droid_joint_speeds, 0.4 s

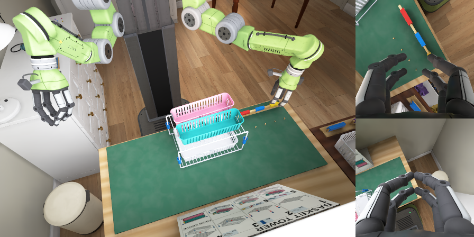R joints 23 -20 94 69 59 -146 148, 501 -378 385, 49 -21 -85, -39 -92 0, 0, tips 19 -8 146, 18 6 146, -18 5 146, -18 -8 146. L joints 35 4 70 26 57 -133 -21, 482 442 132, 0 -16 -99, -81 58 -10, 41, tips 18 33 147, 18 -24 147, -18 -25 147, -18 25 147. Torso joints 696. Base. Camera 973 -102 870, -58 11 -80, 28 96 -8

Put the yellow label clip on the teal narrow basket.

[0.00, 0.00, 0.00, 0.00, 0.00, 0.00, 0.00, 1.00, 0.000, 0.000, 0.000, 0.000, 0.000, 0.000, 0.000, 0.002, -0.001, 0.000, 0.000, 0.000, 0.18, 0.07, -0.11, -0.19, -0.05, 0.19, 0.45, 0.88, 0.000, -0.017, -0.004, 0.000, 0.025, -0.007, 0.000, 0.024, -0.007, 0.000, -0.024, -0.007, 0.000, 0.000, 0.000, 0.000]
